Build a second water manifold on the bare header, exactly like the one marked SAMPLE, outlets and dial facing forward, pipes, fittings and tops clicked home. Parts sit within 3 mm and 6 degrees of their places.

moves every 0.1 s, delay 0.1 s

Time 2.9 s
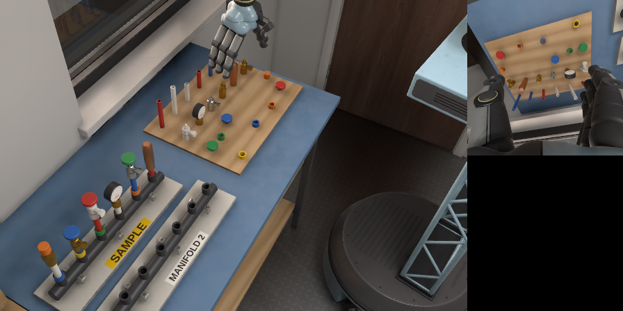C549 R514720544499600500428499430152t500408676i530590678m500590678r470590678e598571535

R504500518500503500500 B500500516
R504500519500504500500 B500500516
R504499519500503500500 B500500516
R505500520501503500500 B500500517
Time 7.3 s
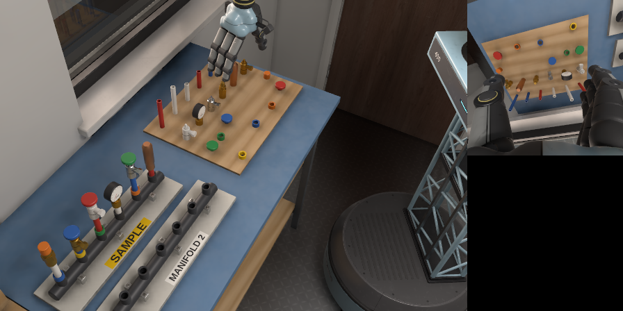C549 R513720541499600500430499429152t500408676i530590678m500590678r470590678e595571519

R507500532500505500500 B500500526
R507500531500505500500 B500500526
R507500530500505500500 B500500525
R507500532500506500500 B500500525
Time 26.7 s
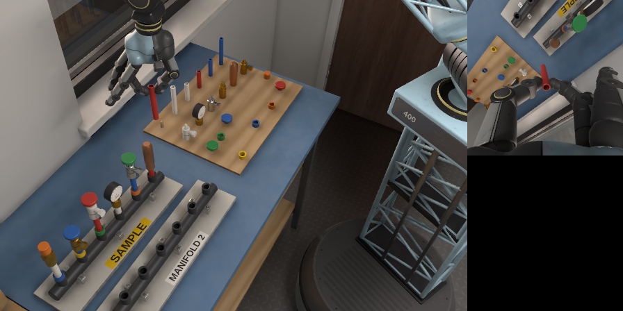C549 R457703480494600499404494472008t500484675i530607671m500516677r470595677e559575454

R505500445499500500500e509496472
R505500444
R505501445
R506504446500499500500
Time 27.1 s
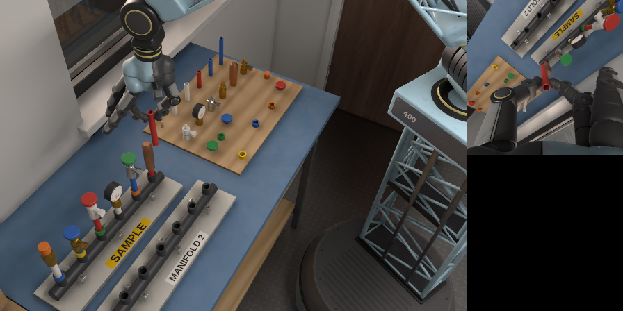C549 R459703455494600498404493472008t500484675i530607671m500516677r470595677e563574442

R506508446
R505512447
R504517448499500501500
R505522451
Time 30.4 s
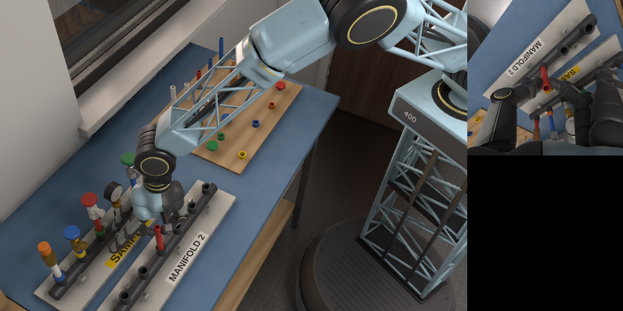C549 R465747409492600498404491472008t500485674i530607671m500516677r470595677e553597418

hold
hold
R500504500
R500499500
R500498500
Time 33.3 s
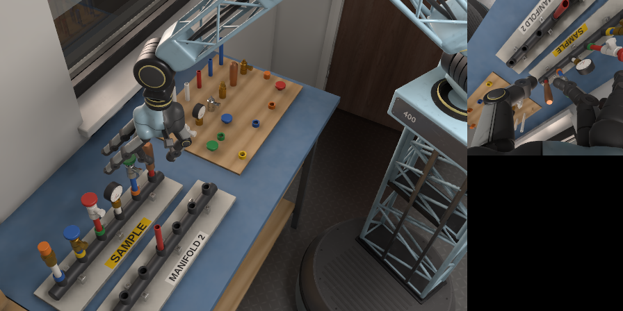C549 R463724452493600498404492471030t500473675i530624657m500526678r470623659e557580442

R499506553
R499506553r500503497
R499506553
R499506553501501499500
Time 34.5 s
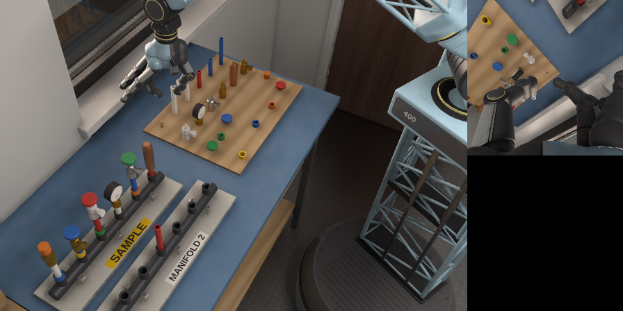C549 R461732522495600498404494472030t500473675i530624657m500526678r470622659e545591481

R499511549
R500515544
R500518537
R500520528501500500500
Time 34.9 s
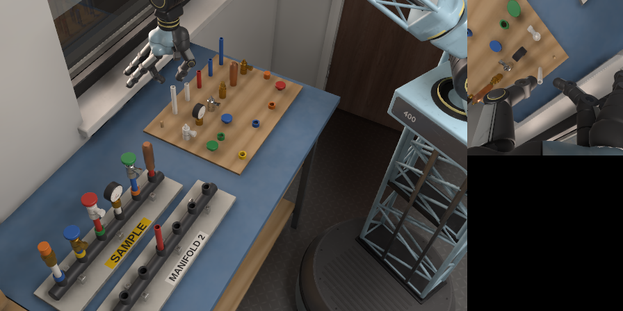C549 R461739541495600498404495472030t500473675i530624657m500526678r470622659e542599493

R500521519
R500519510
R500515505
R500508501
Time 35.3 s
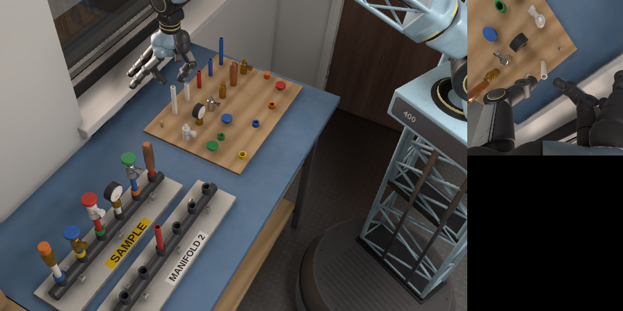C549 R461747547495600499404495472030t500473675i530624657m500526678r470622659e540606497

hold
hold
hold
R500506500
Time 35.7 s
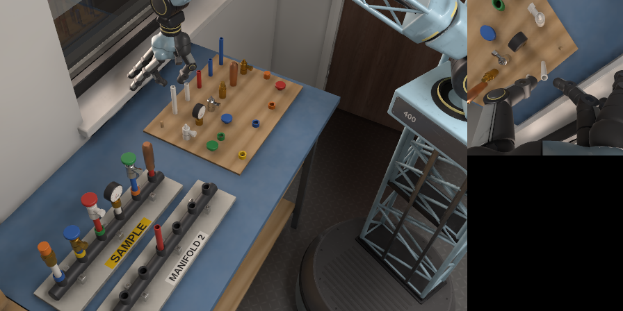C549 R461748547495600499404495472030t500473675i530624657m500526678r470622659e540606497

R500512500
R500516501
R500515501
R501514500
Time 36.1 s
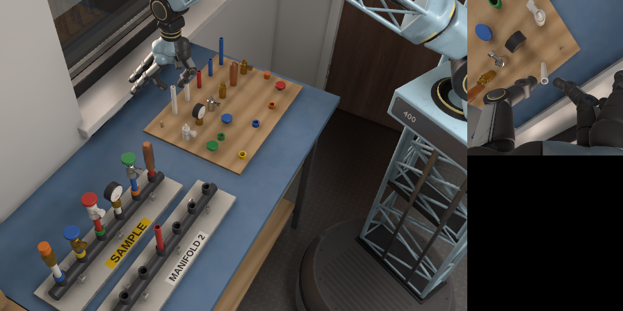C549 R461754547495600499404495472030t500473675i530624657m500526678r470622659e538610499

R500510500
R500505500
hold
R501500500
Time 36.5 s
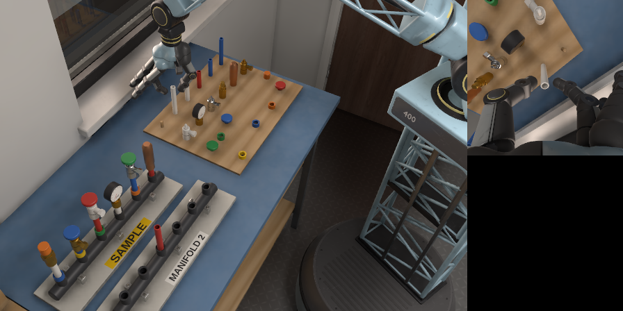C549 R461757547495600499404495472030t500473675i530624657m500526678r470622659e537611499

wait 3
R500501500t500502501m500496500r500502498
R500502501t500504501m500495500
R500502501t500504500m500495500
Rt500506500m500495500r500503497
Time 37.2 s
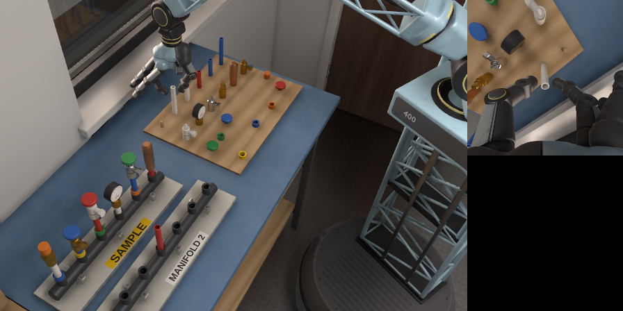C549 R461757548495600499404495472024t500475676i530624657m500522678r470621660e537612499

R501500499t500506500m500495500
Rm500495500
Rt500505500m500494500
R500499500t500506500m500494500
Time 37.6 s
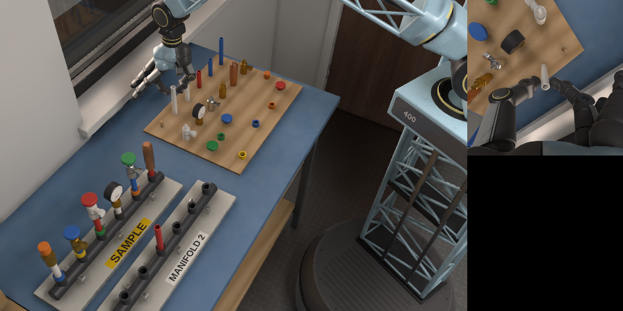C549 R461757547495600499404495472014t500480676i530624657m500517678r470621661e537612499

R500494500t500506498i500499501m500491497
R500489500t500516492i500496504m500475487r500500499e501495495
R500485500t500526486i500493506m500460476r500497503
R500484499t500528484i500492506m500458473r500494505
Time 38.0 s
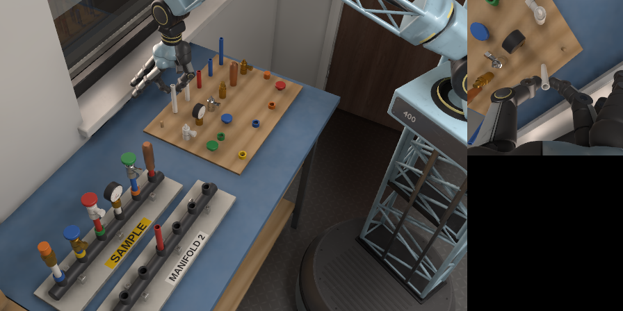C549 R461754548495600499404495472009t500483676i530623658m500515678r470619662e538609498

R500485500t500529485i500492506m500457473r500494505
R500489500t500528486i500492506r500493505
R500494500i500492505r500494504
Ri500492505r500496503
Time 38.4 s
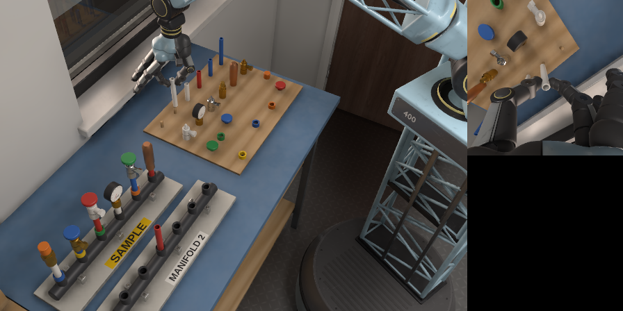C549 R461749547495600499404495472008t500484675i530613666m500515678r470611668e539607497

Ri500492505r500495503
Ri500492505
R500498500i500492505r500498501
R500490499i500491504r500497501
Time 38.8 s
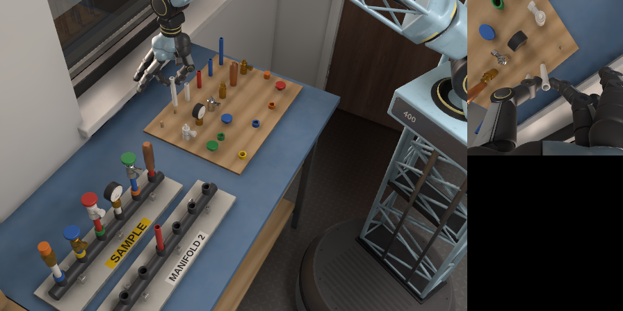C549 R461749547495600499404495472008t500484675i530603672m500515678r470605672e539606497

R500480498i500493503r500497502
R500468496500501500500i500495502r500496502
R500460494r500495502
R499453489500501500500r500498501
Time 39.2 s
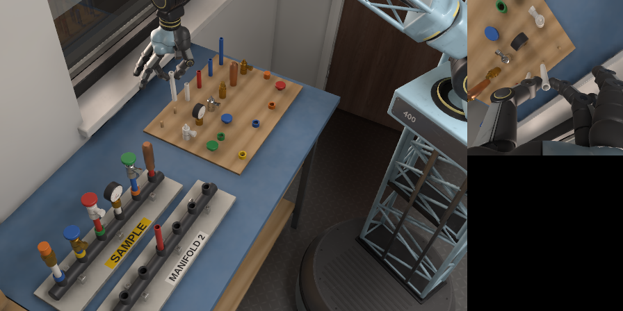C549 R460738546495600499404494473008t500484675i530595676m500515678r470602673e543599494

R499450483499502499500r500497501
R498451475499502499500r500496502
R497455469500503500500t500527486r500497501
R496460462500504500500r500497501
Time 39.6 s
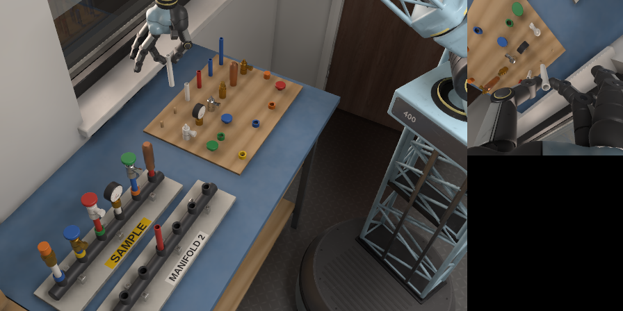C549 R460717538494600499403494475008t500484675i530595676m500515678r470597675e550586486

R496465457500505499500
R496473452500505499500e509484467
R496479449500505500500e509487466
R495484447500505500500
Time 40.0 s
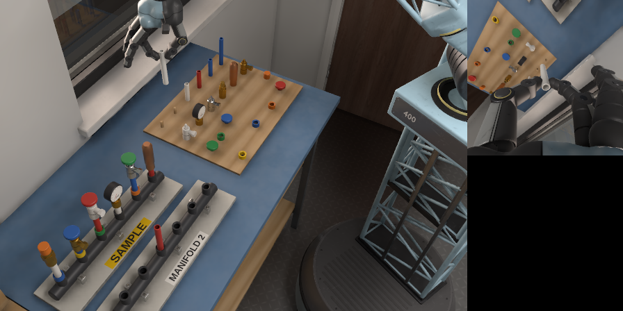C549 R458703518494600499402494483008t500484675i530595676m500515678r470595676e555578472

R495488446500505500500
R494493446500505500500
R495496445500505500500
R495499444500505500500
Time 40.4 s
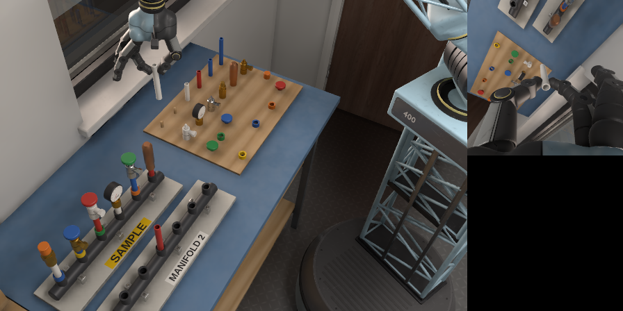C549 R456699495493600500401493491008t500484675i530595676m500515678r470595676e559575459

R495501444500506500500
R495503445499506500500
R495504445499505500500
R495505445500505500500
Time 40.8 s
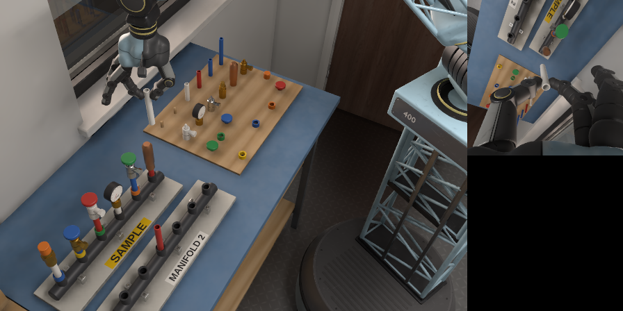C549 R454699470493600500400493499008t500484675i530595676m500515678r470595676e560576447

R495506445500505500500
R495506444500505501500
R495505445500505501500
R495505445500506501500e500511467
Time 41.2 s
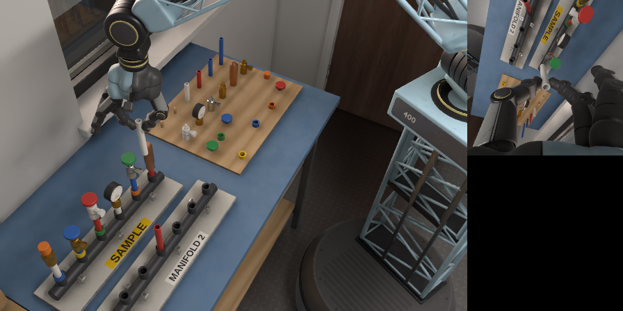C549 R452702446493600501401493507008t500484675i530595676m500515678r470595676e560579435

R495507445500506500500
R495508444500505500500
R495509445500505501500
R495510446500505501500
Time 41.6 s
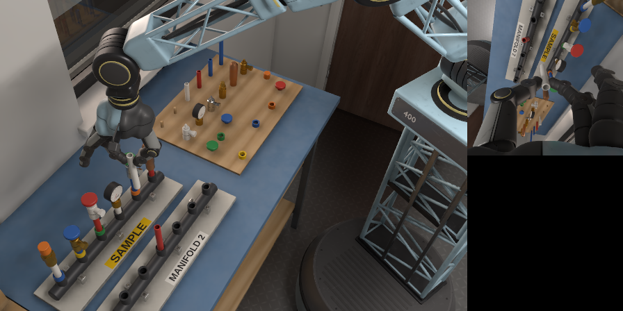C549 R451705421493600502402493516008t500484675i530595676m500515678r470595676e560586421

R495513446500505501500
R495517448500505501500
R495520449500505501500
R495525451499505501500
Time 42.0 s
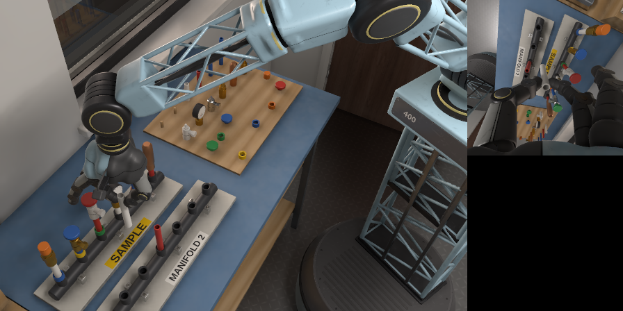C549 R449711398492600503403492524008t500484675i530595676m500515678r470595676e559596409

R496529455499504501500
R496533464500504500500
R497534473
R498533483499501501500
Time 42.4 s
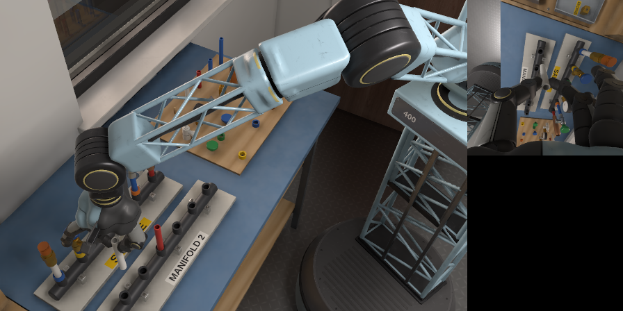C549 R447725380493600504405492530008t500484675i530595676m500515678r470595676e555610401

R499528490499501501500
R500523495
R500517497
R501510499
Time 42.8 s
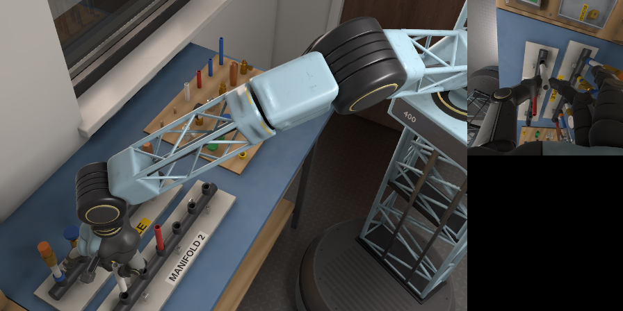C549 R447736376492600504405492531008t500484675i530595676m500515678r470595676e553616398

hold
hold
Rt500527487m500456472r500499500
hold
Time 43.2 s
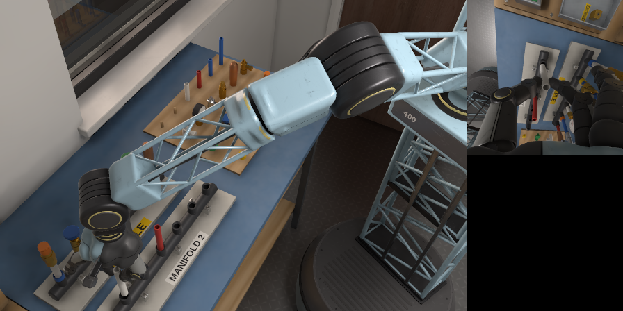C549 R447738376492600503405492531008t500484675i530595676m500515678r470594676e553616398

hold
R499499501
hold
hold
hold
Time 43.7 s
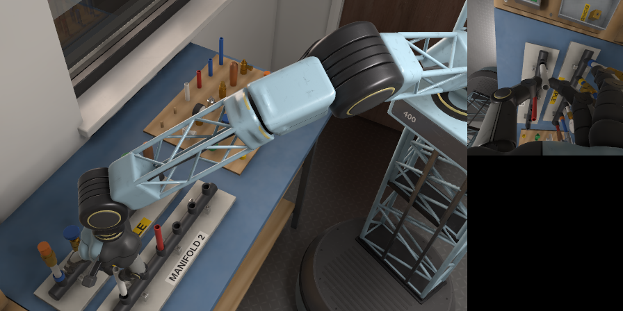C549 R447738376492600503405492531008t500483675i530595676m500515678r470594676e553616399

R500504501
R499507501499500500500
R499508501
R500506501
R501506500
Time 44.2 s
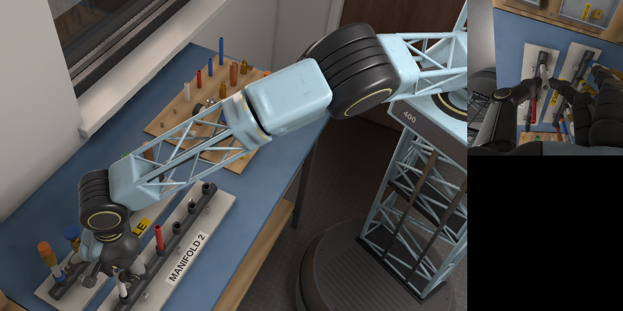C549 R446740376492600502405492531008t500483675i530595676m500515678r470594676e552618399

R500508500
R500510500
R500510500
R500509500
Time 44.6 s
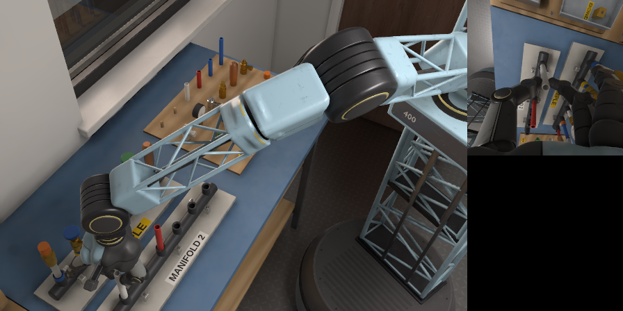C549 R447744376492600502405492531008t500483675i530595676m500515678r470594676e551620399

R500508500
R500508500
R500507500
R501511500e499508496
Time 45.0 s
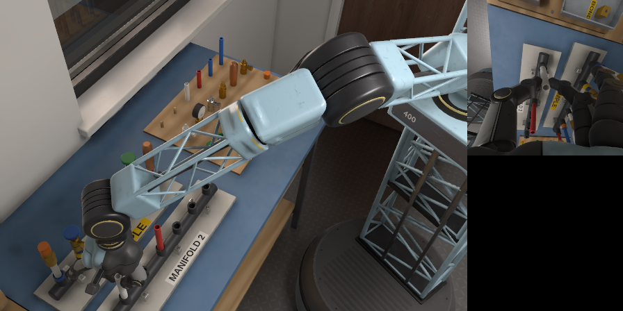C549 R446747376492600502405492531008t500484675i530595676m500515678r470594676e551622399

R501514500
Rt500528485m500458474
hold
hold
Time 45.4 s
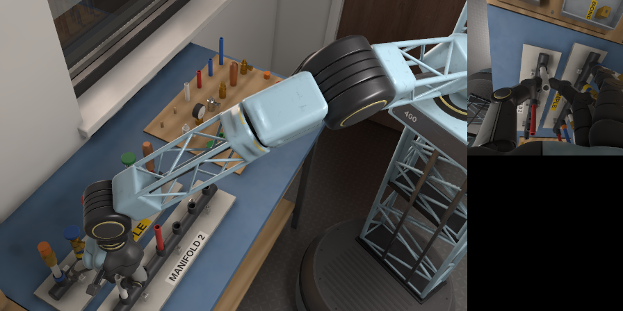C549 R447747376492600502405491531007t500484674i530595676m500515677r470594676e551622398

R500505501
R500499501
R500497501
R500496501
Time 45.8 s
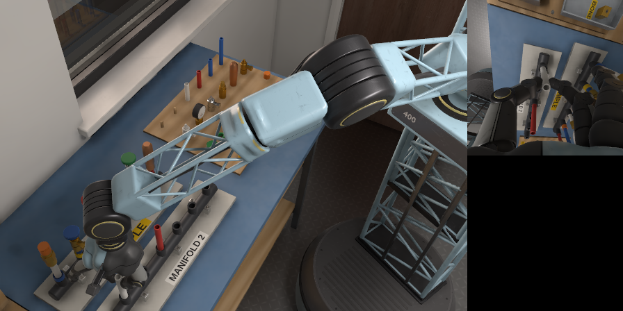C549 R447747376492600502405492531008t500484674i530595676m500515678r470594676e551622398

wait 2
R500498501t500515494m500477490
R500500500t500501500m500499500
Rt500499500m500501500
hold
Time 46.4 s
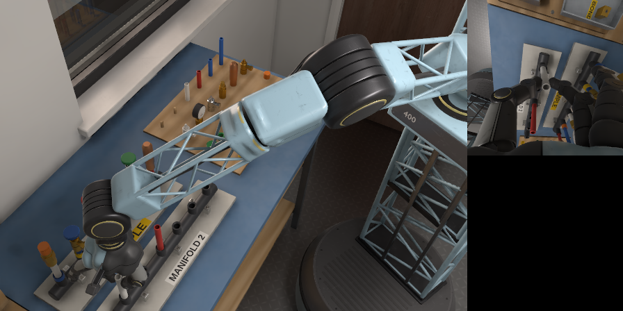C549 R447747376492600502405492531012t500482676i530595676m500517678r470594676e551622398

Rt500500499m500500499
R500499501t500500499i500502499m500501499r500502499
R500491501t500496499i500504498m500505499r500504498
R500481501t500490500i500515492m500509500r500517491
R501470502t500489500i500517491m500507500r500520489
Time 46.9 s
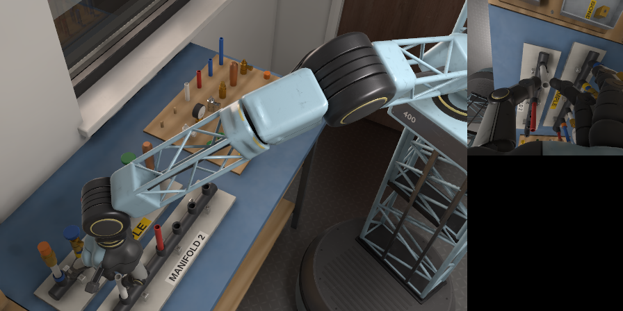C549 R446743376492600502405492531020t500478675i530600674m500522677r470599674e552619398

R501463506t500493501i500521487m500504501r500517490
R503459515500499499500t500498501i500516489r500515489
R504458526500498499500i500511491r500510492
R505463537500497499500i500506495r500508494
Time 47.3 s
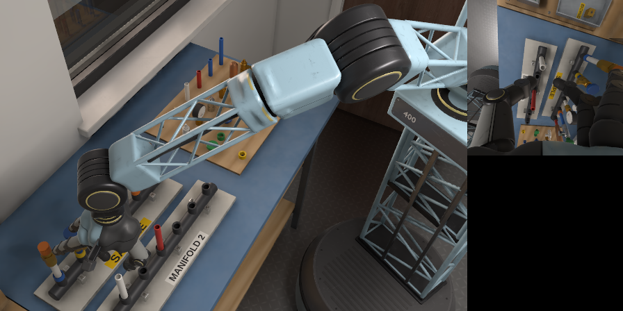C549 R447726383492600502405492530031t500472676i530622659m500526678r470620660e556606403

R506472544500496499500
R507482548500495499500i500504496
R507488551501495499500i500502498
R507494553501495499500i500502498e502481522
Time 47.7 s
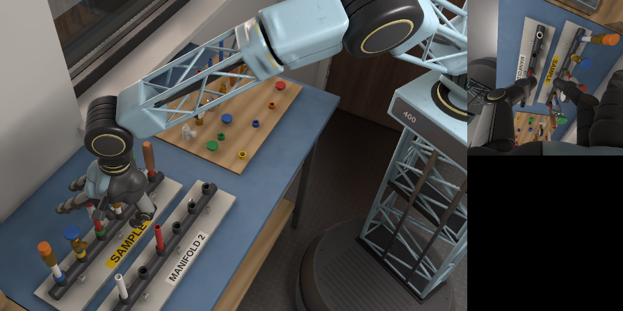C549 R450716403492600501403492523030t500472676i530622659m500526678r470624657e558594414

R508498554500496499500e500484523
R507501554500496499500r500500499
R507503554500495499500
R507504553500495500500r500501499
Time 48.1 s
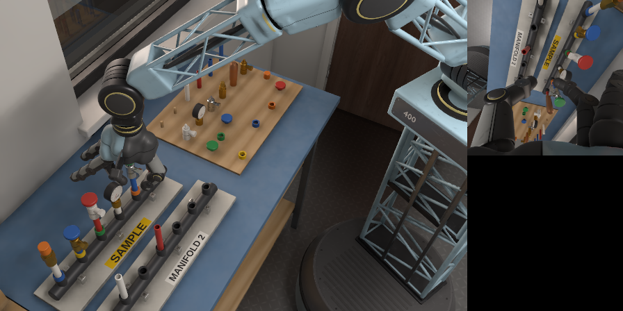C549 R453716427493600501401493516030t500472676i530623659m500526678r470623658e557587425

R508506552500495500500
R508507552500495499500
R508509553500496499500
R507510553500496500500
